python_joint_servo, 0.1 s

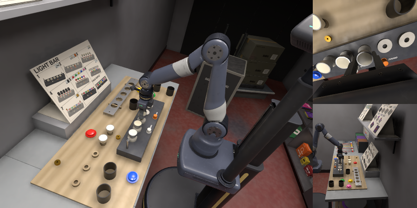R joints 4 26 103 0 51 -4, 430 -28 116, -1 0 -100, -1 -100 0, 44. Torso joints 538. Base. Camera 266 674 795, 11 -77 -63, -95 -28 17
arm.servo_j([0.076, 0.448, 1.805, 0.001, 0.897, -0.068])
arm.gripper.move(0.044)
torso.move(0.538)
base.move(0.000, 0.000, 0.000)

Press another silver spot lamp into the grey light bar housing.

arm.servo_j([0.075, 0.447, 1.803, 0.001, 0.900, -0.067])
arm.gripper.move(0.034)
